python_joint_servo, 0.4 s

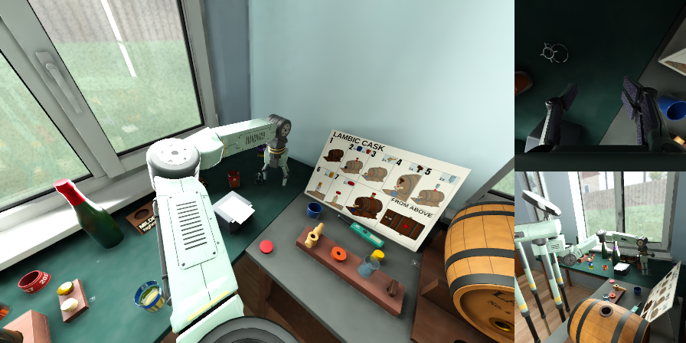R joints -27 108 99 82 73 79 -29, 813 -147 92, 9 -4 -100, -40 -92 0, 74. Torso joints 598. Base. Head -6 38. Camera 242 -9 581, 78 -8 -61, -11 -99 0
arm.servo_j([-0.479, 1.888, 1.730, 1.439, 1.276, 1.377, -0.509])
arm.gripper.move(0.074)
torso.move(0.598)
base.move(0.000, 0.000, 0.000)
head.move(-0.106, 0.662)

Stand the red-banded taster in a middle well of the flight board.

arm.servo_j([-0.594, 1.919, 1.755, 1.476, 1.309, 1.310, -0.740])
head.move(-0.107, 0.660)
